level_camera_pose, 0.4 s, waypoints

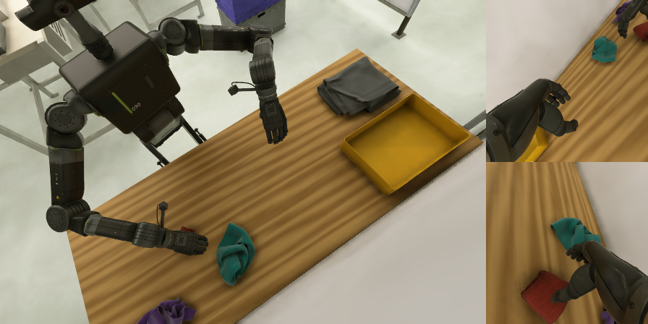R -325 912 85, -13 99 1, 98 13 -13, 88, tips 15 -5 125, 21 99 126, 4 98 125, -13 98 122, -27 96 107. L -3 719 428, 0 100 0, -23 0 97, 45, tips 15 -17 125, 21 -77 125, 4 -77 125, -13 -76 121, -27 -79 109. Base. Camera 1786, -12 91 40, 99 14 0
R419728271487599501598513487088t500500500i500500500m500500500r500500500l500500500 L499680357500600500477500597045t500500500i500500500m500500500r500500500l500500500 B500500500

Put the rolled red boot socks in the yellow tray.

R406725272500600501596500472088i500499500l499503499 L499679357500600500477500597044i500501500m500499500
